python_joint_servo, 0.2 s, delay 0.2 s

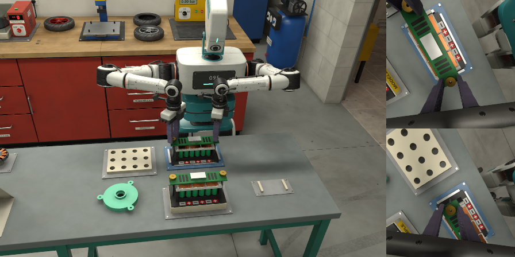R joints 116 56 -103 127 -73 89 19, 344 -213 119, 0 0 -100, -77 63 0, 35. L joints 108 12 -94 107 107 -85 -16, 344 -15 118, 0 0 -100, -94 33 0, 34. Torso joints 336. Base. Camera 1621 -345 1094, -80 14 -58, 14 99 4
right.servo_j([2.021, 0.978, -1.790, 2.225, -1.278, 1.550, 0.332])
right.gripper.move(0.035)
left.servo_j([1.888, 0.209, -1.633, 1.861, 1.868, -1.485, -0.278])
left.gripper.move(0.034)
torso.move(0.336)
base.move(0.000, 0.000, 0.000)

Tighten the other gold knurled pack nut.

right.servo_j([1.962, 0.989, -1.724, 2.224, -1.292, 1.581, -0.518])
left.servo_j([1.978, 0.195, -1.721, 1.857, 1.939, -1.404, 0.528])
